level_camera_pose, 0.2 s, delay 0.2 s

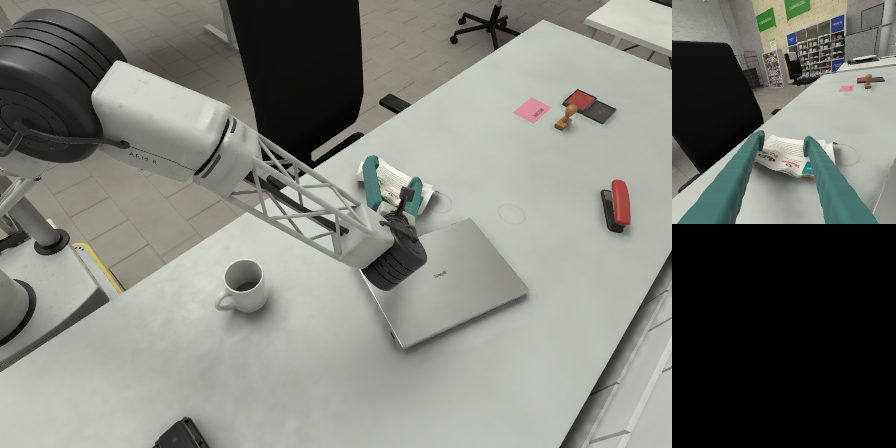R 177 737 728, 15 43 89, 91 30 -29, 102. Camera 1535, 3 79 61, 100 -4 0
R544684432515543589591530471102

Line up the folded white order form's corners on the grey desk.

R543686432518546587594518471102
